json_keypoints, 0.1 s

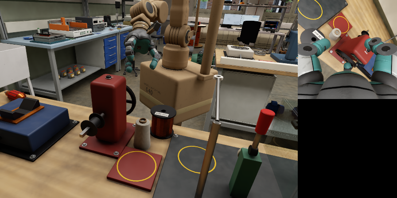R 453 267 281, 42 56 -71, 85 -51 9, 83, tips 0 -52 119, 45 26 119, -45 26 119. Camera 784 804 459, -52 -73 -45, -82 56 5
{"arm": {"points": [403.2, 199.4, 366.9, 409.2, 293.4, 276.4, 497.4, 240.3, 286.2], "thumb": [0.0, -51.8, 119.3], "index": [45.3, 26.1, 119.4], "middle": [-45.3, 26.2, 119.4]}}

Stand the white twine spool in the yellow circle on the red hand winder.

{"arm": {"points": [400.5, 231.6, 368.5, 408.7, 314.8, 268.0, 491.8, 253.6, 277.5], "thumb": [0.0, -52.1, 119.3], "index": [45.0, 26.4, 119.4], "middle": [-45.1, 26.5, 119.4]}}
